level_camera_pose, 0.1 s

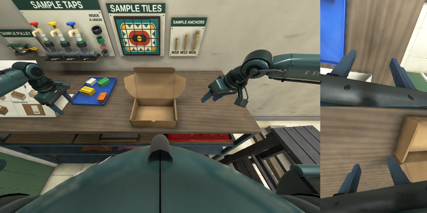R 225 350 339, -22 94 26, -95 -15 -27, 55. L -493 428 361, -1 100 0, -7 0 -100, 71. Base. Head 0 50. Camera 1313, 0 76 64, 100 0 0
R556588335478594526405485473055 L377607340499600500493500400071 B500500500 E500500

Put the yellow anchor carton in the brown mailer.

B504511486
